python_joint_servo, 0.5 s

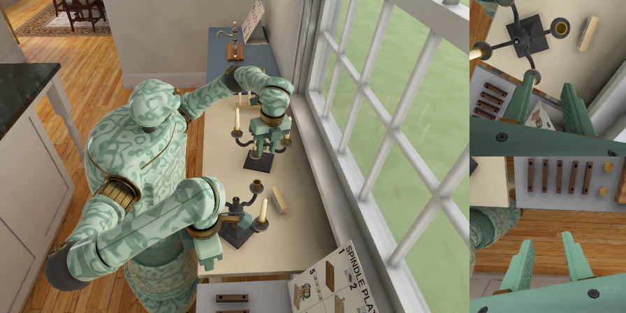R joints 154 57 -111 92 -123 151 -62, 433 -359 393, 0 0 -100, 58 -82 0, 34. L joints 140 4 -98 59 -106 142 -52, 484 28 404, -8 4 -100, 81 58 -4, 34. Torso joints 265. Base. Camera 592 -674 1023, -21 71 -68, 96 29 0
right.servo_j([2.690, 0.998, -1.933, 1.606, -2.150, 2.635, -1.079])
right.gripper.move(0.034)
left.servo_j([2.442, 0.074, -1.715, 1.032, -1.846, 2.471, -0.906])
left.gripper.move(0.034)
torso.move(0.265)
base.move(0.000, 0.000, 0.000)

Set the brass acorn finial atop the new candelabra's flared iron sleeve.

left.servo_j([2.462, 0.089, -1.731, 1.039, -1.842, 2.492, -0.932])
